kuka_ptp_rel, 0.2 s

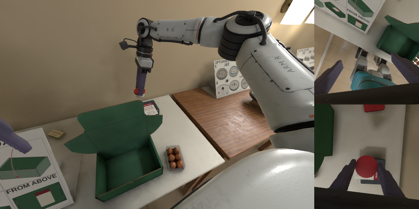R joints 115 27 -117 61 -53 81 129, 596 -182 239, 5 22 -98, 98 -20 0, 57. L joints 151 44 -109 116 -41 96 -84, 298 175 366, -1 0 -100, 49 -87 0, 128. Torso joints 390. Base. Head -29 40. Camera 145 -40 528, 67 -37 -64, -48 -88 0

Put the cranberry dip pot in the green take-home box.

R: GRIP(47.0)
L: PTP_REL {A1 0.01, A2 0.02, A3 0.03, A4 0.07, A5 0.03, A6 -0.04, A7 0.06}
SET_base({forward 0.0, left 0.0, turn_left -6.64})
